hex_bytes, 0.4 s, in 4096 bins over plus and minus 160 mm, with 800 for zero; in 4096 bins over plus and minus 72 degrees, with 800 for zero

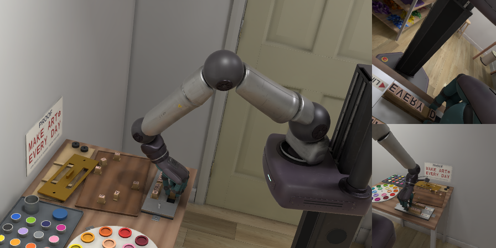R 100 975 1232, 0 100 0, 98 0 -20, 7, tips 15 31 125, 15 60 126, 7 45 65, -10 41 58, -22 41 52. Base. Camera 1005, 7 51 86, 99 -14 0

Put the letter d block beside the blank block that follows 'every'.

7EB7C37467FF80284EDE07FE7D08017F283B8028028028108037F181B7F67F6813800800800
